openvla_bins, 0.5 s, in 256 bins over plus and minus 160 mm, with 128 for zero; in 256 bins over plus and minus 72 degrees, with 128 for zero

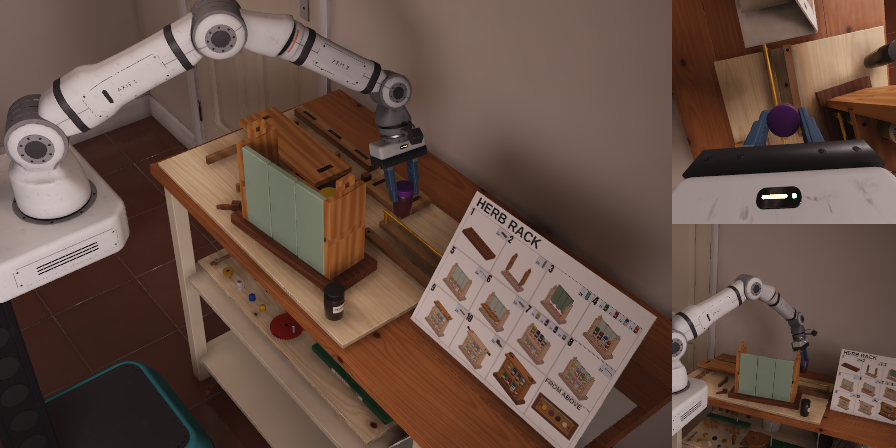R 143 -67 1850, 16 91 39, -86 32 -40, 41. Base. Camera 1310, 0 -76 -65

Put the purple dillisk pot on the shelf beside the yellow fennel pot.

30 98 100 127 162 154 73 128 128 128
